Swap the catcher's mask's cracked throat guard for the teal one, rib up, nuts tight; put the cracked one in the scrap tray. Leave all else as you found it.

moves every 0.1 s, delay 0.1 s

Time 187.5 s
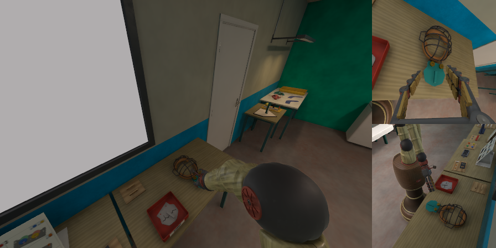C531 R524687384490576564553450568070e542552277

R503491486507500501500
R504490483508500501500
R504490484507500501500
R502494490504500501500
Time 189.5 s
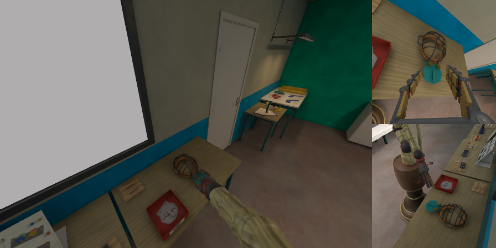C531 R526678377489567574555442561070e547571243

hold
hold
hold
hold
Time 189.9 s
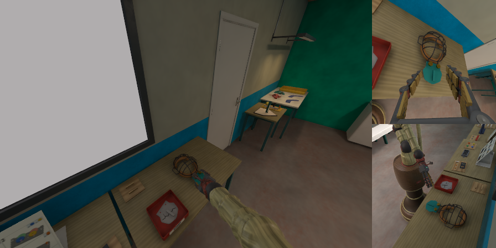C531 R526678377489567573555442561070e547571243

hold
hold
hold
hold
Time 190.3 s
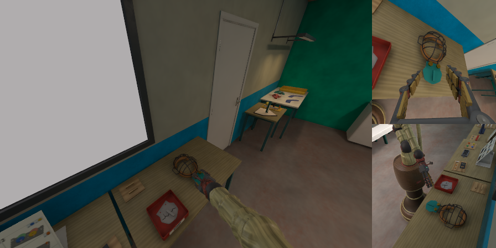C531 R526678377489567573555442561070e547571243

done
